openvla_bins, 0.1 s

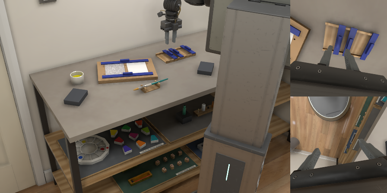R 497 -121 1492, 0 84 55, -88 -26 40, 110. L 140 -309 1860, -1 84 55, 86 -28 43, 35. Base. Camera 1661, 0 -84 -55

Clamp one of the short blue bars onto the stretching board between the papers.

128 128 128 128 128 128 255 128 131 130 128 128 128 81 128 128 128
